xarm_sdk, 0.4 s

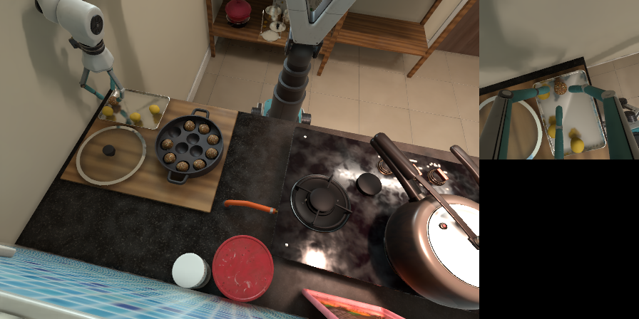R 371 -675 80, -1 -20 -98, -62 77 -15, 46, tips 0 -29 199, 26 14 199, -26 15 199. Base. Camera 909 -160 759, -46 -4 -89, -13 99 2
arm.set_servo_cartesian([371.1, -674.7, 79.6, -171.1, -7.8, -142.3])
arm.set_gripper_position(225)
arm.move_thumb(0.0, -29.4, 199.1)
arm.move_index(25.9, 14.4, 199.4)
arm.move_middle(-25.6, 14.7, 199.2)
base.move(0.0, 0.0, 0.0)

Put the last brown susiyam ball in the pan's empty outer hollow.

arm.set_servo_cartesian([369.2, -679.5, 71.2, -171.1, -7.9, -143.0])
arm.set_gripper_position(224)
arm.move_thumb(0.0, -29.0, 199.1)
arm.move_index(25.0, 14.6, 198.8)
arm.move_middle(-25.2, 14.7, 199.2)
base.move(-0.1, 0.0, 0.0)
